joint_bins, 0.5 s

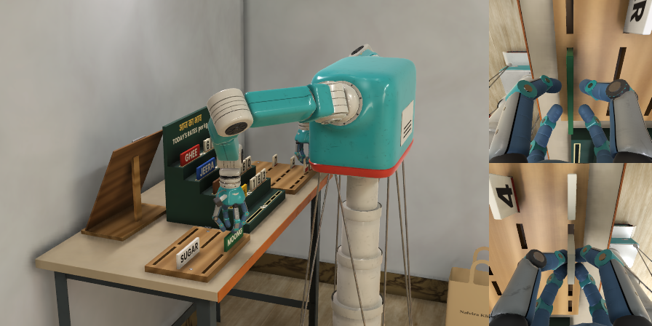R joints 48 87 -81 122 -108 58 95, 315 -406 853, 0 0 -100, -72 69 0, 9, tips 0 -10 123, 12 0 123, 0 12 122, -11 0 122. L joints 73 77 -107 128 -113 54 117, 307 332 858, 0 0 -100, 71 71 0, 33, tips 0 23 123, 23 0 123, 0 -23 123, -24 0 123. Torso joints 503. Base. Camera -454 2049 1618, 37 -88 -29, -92 -38 -1

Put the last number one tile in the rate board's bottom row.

146 81 129 151 108 166 196 0 128 128 128 128 128 128 128 128 128 128 128 129 128 128 128 128 128 128 128 66 128 128 128 128 128 128 128 128 128 128 128 128 128 128 128 128
